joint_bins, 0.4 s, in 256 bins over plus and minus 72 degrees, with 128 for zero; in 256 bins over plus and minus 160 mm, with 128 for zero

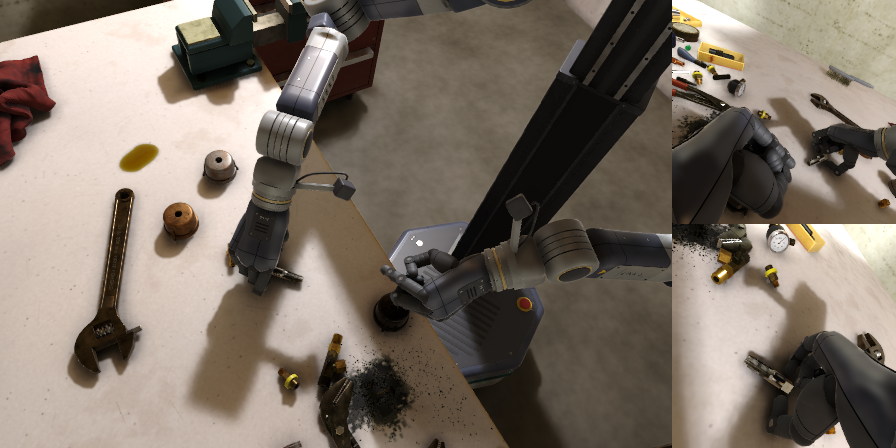R joints 76 54 -92 90 54 -51 0, 514 -315 -4, 0 0 -100, 96 26 0, 15, tips 17 26 106, 17 68 108, 6 44 74, -10 40 66, -21 39 59. L joints 23 19 -68 100 18 -40 71, 453 -141 104, 0 -87 -50, -100 0 0, 0, tips 21 -44 80, 18 -48 125, 6 -44 75, -10 -40 66, -23 -39 59. Torso joints 655. Camera 796 -78 773, -47 -22 -86, -54 84 8

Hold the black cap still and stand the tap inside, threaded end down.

128 128 128 128 128 128 128 18 129 132 128 129 122 128 128 128 128 128 128 128 128 128 128 128 128 128 128 128 128 128 0 128 128 128 128 128 128 128 128 128 128 128 128 128 128 128 128
